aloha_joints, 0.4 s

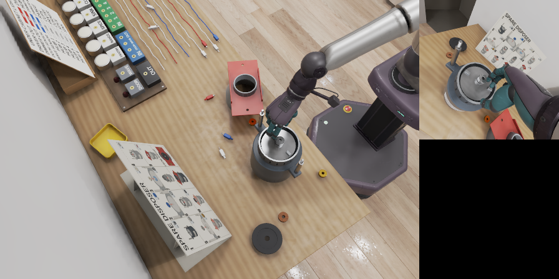R joints 10 21 -3 91 27 36 -41, 611 -58 198, 0 0 -100, 98 20 0, 42, tips 15 21 125, 24 83 126, 6 72 126, -10 40 66, -21 39 59. Torso joints 595. Base. Camera 1022 261 1207, -18 -37 -91, -85 53 -5
[0.173, 0.365, -0.055, 1.589, 0.464, 0.633, -0.716, 0.44, 0.015, 0.021, 0.125, 0.024, 0.083, 0.126, 0.006, 0.072, 0.126, -0.010, 0.040, 0.066, -0.021, 0.039, 0.059, 0.595, 0.000, 0.000, 0.000]

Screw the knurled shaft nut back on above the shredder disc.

[0.075, 0.313, -0.061, 1.663, 0.400, 0.586, -0.601, 0.34, 0.015, 0.020, 0.125, 0.023, 0.067, 0.125, 0.006, 0.072, 0.126, -0.010, 0.040, 0.066, -0.021, 0.039, 0.059, 0.595, 0.000, 0.000, -0.001]
